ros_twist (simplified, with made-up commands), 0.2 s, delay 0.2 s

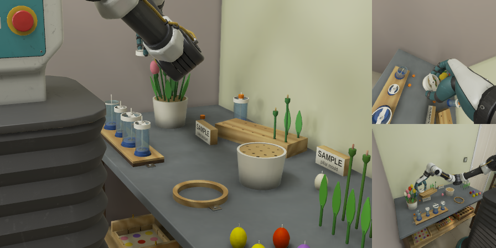R 514 -482 272, 0 0 -100, 98 -22 0, 46, tips 15 15 124, 24 76 126, 6 77 125, -10 43 56, -22 42 51. Base. Camera -1003 97 523, 87 -41 -29, -43 -90 1

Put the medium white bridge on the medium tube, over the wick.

twist: {linear: {x: 0.088, y: 0.104, z: -0.141}, angular: {x: 0.00, y: 0.01, z: -0.67}}
gripper: {position: 0.032}
thumb: {thumb_x: 0.000, thumb_y: 0.000, thumb_z: 0.000}
index: {index_x: 0.000, index_y: 0.000, index_z: 0.000}
middle: {middle_x: 0.000, middle_y: 0.000, middle_z: 0.000}
ring: {ring_x: 0.000, ring_y: 0.000, ring_z: 0.000}
little: {little_x: 0.000, little_y: 0.000, little_z: 0.000}
cmd_vel: {linear: {x: 0.000, y: 0.000}, angular: {z: 0.00}}
